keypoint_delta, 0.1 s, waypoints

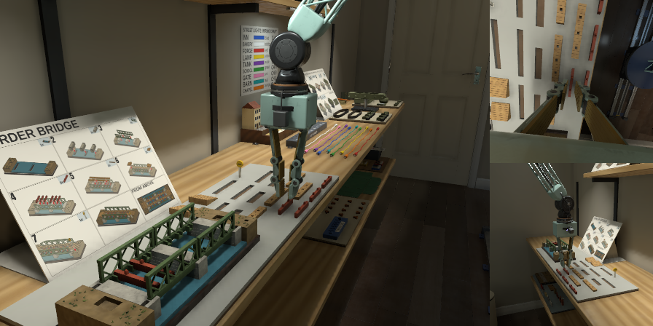R 106 357 966, 0 100 0, 89 0 -45, 20. Camera 430, 0 29 96, 100 0 0

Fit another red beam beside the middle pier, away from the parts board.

R500505499504500501496500505
